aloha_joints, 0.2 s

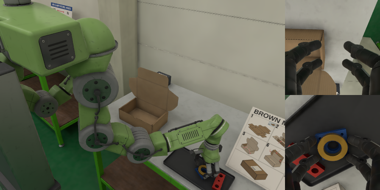R joints 36 -6 46 59 42 -122 -46, 424 -449 829, 0 0 -100, 62 79 0, 51, tips 19 -34 146, 18 33 147, -18 33 146, -18 -33 146. L joints -9 -38 70 90 51 -139 -29, 435 150 979, 25 0 -97, 0 100 0, 37, tips 18 26 147, 18 -27 147, -18 -26 147, -18 26 146. Torso joints 757. Base. Camera -230 -596 1614, 67 51 -54, 61 -79 0
[-0.161, -0.659, 1.230, 1.571, 0.887, -2.427, -0.498, 0.29, 0.018, 0.026, 0.147, 0.018, -0.027, 0.147, -0.018, -0.026, 0.147, -0.018, 0.026, 0.146, 0.633, -0.107, 0.804, 1.027, 0.740, -2.137, -0.802, 0.41, 0.019, -0.034, 0.146, 0.018, 0.033, 0.147, -0.018, 0.033, 0.146, -0.018, -0.033, 0.146, 0.757, 0.000, 0.000, 0.000]

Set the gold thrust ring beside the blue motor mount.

[-0.161, -0.659, 1.230, 1.571, 0.887, -2.427, -0.498, 0.29, 0.018, 0.025, 0.147, 0.018, -0.027, 0.146, -0.018, -0.026, 0.147, -0.018, 0.027, 0.146, 0.633, -0.107, 0.804, 1.027, 0.740, -2.137, -0.802, 0.42, 0.019, -0.034, 0.146, 0.018, 0.034, 0.147, -0.018, 0.034, 0.147, -0.018, -0.034, 0.146, 0.757, 0.000, 0.000, 0.000]
